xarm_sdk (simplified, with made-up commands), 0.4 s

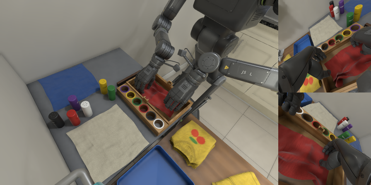R 436 45 25, -2 0 -100, 99 17 -2, 27, tips 15 26 124, 21 68 125, 4 68 125, -13 69 122, -28 71 109. L 401 201 100, -14 -15 -98, -97 -17 17, 46, tips 15 -16 124, 21 -77 126, 4 -77 126, -12 -78 122, -28 -79 109. Base. Camera 755 425 608, -37 -50 -78, -86 50 8
right.set_servo_cartesian([436.0, 45.5, 24.8, -179.0, -0.1, 99.8])
right.set_gripper_position(240)
right.move_thumb(15.1, 26.0, 124.3)
right.move_index(21.0, 68.3, 124.7)
right.move_middle(4.0, 67.8, 124.8)
right.move_ring(-12.7, 68.7, 121.9)
right.move_little(-27.8, 70.7, 109.4)
left.set_servo_cartesian([401.4, 200.7, 100.1, 170.2, -6.7, -78.6])
left.set_gripper_position(407)
left.move_thumb(14.7, -16.3, 124.2)
left.move_index(20.9, -77.1, 125.6)
left.move_middle(4.0, -77.4, 125.7)
left.move_ring(-12.4, -77.5, 121.9)
left.move_little(-28.0, -79.2, 109.4)
base.move(0.0, 0.0, 0.0)

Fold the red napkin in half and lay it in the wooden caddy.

right.set_servo_cartesian([435.4, 45.4, 34.5, -179.2, -3.4, 99.8])
right.set_gripper_position(253)
right.move_thumb(15.0, 25.6, 124.4)
right.move_index(21.0, 68.4, 125.7)
right.move_middle(4.0, 68.8, 125.8)
right.move_ring(-12.7, 68.8, 121.9)
right.move_little(-27.8, 70.9, 109.4)
left.set_servo_cartesian([401.2, 200.7, 100.2, 170.2, -6.7, -78.6])
left.set_gripper_position(405)
left.move_thumb(14.8, -15.9, 124.3)
left.move_index(20.8, -76.7, 125.6)
left.move_middle(4.0, -77.0, 125.6)
left.move_ring(-12.4, -77.2, 121.9)
left.move_little(-27.9, -79.4, 109.4)
